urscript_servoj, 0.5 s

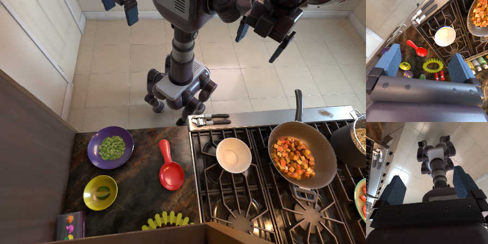R joints 104 32 -55 98 -72 107 -87, 455 54 428, 0 0 -100, 0 -100 0, 94. L joints 54 125 -27 114 129 -103 19, 342 465 479, 0 0 -100, 3 100 0, 94. Torso joints 286. Camera 777 537 809, -36 -22 -91, -63 77 6
servoj([1.8138, 0.5625, -0.9666, 1.7165, -1.2496, 1.8715, -1.5156]) # right
rq_move(0) # right
servoj([0.9377, 2.1890, -0.4638, 1.9859, 2.2469, -1.7949, 0.3382]) # left
rq_move(0) # left
set_torso([0.286])

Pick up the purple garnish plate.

servoj([1.8136, 0.5631, -0.9664, 1.7178, -1.2495, 1.8712, -1.5151]) # right
servoj([0.9959, 2.0875, -0.5585, 1.9669, 2.1617, -1.7745, 0.1417]) # left
